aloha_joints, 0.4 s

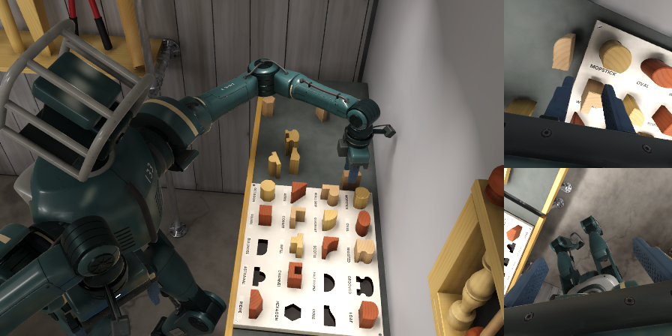R joints 149 54 -103 114 -43 108 -95, 290 -218 367, 0 0 -100, -35 -94 0, 110. L joints 76 78 -69 91 87 -97 44, 426 487 117, 0 0 -100, 53 -85 0, 38. Torso joints 347. Base. Camera 649 -426 1124, -34 58 -74, 86 51 1
[1.326, 1.365, -1.209, 1.584, 1.524, -1.695, 0.771, 0.34, 2.602, 0.934, -1.791, 1.998, -0.753, 1.877, -1.663, 1.00, 0.347, 0.000, 0.000, 0.000]

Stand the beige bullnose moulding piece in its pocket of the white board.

[1.273, 1.411, -1.215, 1.482, 1.519, -1.622, 0.657, 0.34, 2.602, 0.934, -1.791, 1.998, -0.753, 1.877, -1.663, 1.00, 0.347, 0.000, 0.000, 0.000]
